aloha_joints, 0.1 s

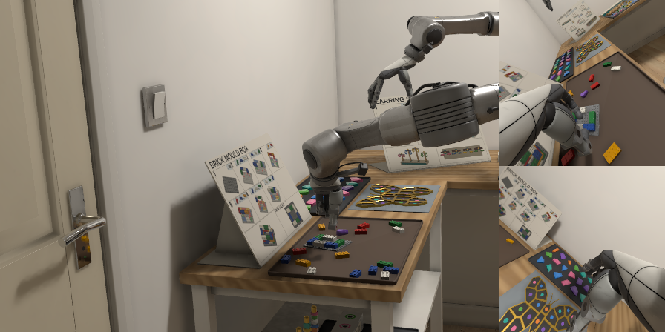R joints 35 103 -27 112 -92 58 -149, 526 -420 297, 0 0 -100, 100 0 0, 104, tips 9 -10 133, 25 112 135, 7 113 135, -11 113 131. L joints 70 50 -78 94 103 -45 -36, 658 114 65, 0 1 -100, -11 99 1, 10, tips 17 -32 122, 18 -70 123, 7 -47 80, -11 -43 71. Torso joints 722. Camera 469 1637 528, 24 -95 -19, -97 -23 -6
[1.215, 0.872, -1.355, 1.633, 1.797, -0.791, -0.632, 0.10, 0.017, -0.032, 0.122, 0.018, -0.070, 0.123, 0.007, -0.047, 0.080, -0.011, -0.043, 0.071, 0.609, 1.801, -0.479, 1.960, -1.613, 1.011, -2.608, 1.00, 0.009, -0.010, 0.133, 0.025, 0.112, 0.135, 0.007, 0.113, 0.135, -0.011, 0.113, 0.131, 0.722]

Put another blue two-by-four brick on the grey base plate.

[1.193, 1.031, -1.442, 1.830, 1.521, -0.618, -0.175, 0.10, 0.016, -0.032, 0.122, 0.018, -0.069, 0.123, 0.007, -0.047, 0.080, -0.011, -0.043, 0.071, 0.609, 1.801, -0.479, 1.959, -1.614, 1.011, -2.608, 1.00, 0.009, -0.010, 0.133, 0.025, 0.112, 0.135, 0.007, 0.113, 0.135, -0.011, 0.113, 0.131, 0.722]
